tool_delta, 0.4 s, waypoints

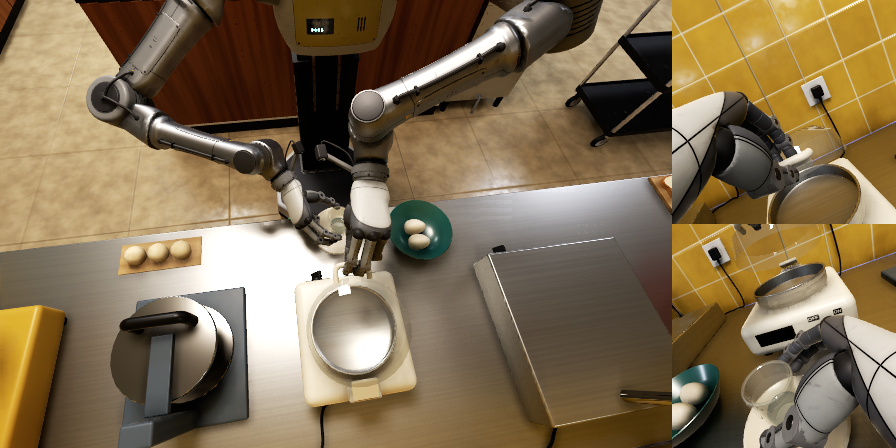R 26 706 350, 83 55 -5, -6 0 -100, 75, tips 11 5 134, 25 96 136, 7 96 136, -11 44 70. L 48 535 182, -15 83 -54, -13 53 84, 4, tips 17 -44 134, 26 -65 135, 7 -62 135, -11 -44 66. Camera 778, 3 90 44, 100 -4 0

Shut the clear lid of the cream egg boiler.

R506505421500500500501t500500500i500500500m500500500r500499501 L490555541501499501496t500497499i500502500m500502499r500500500
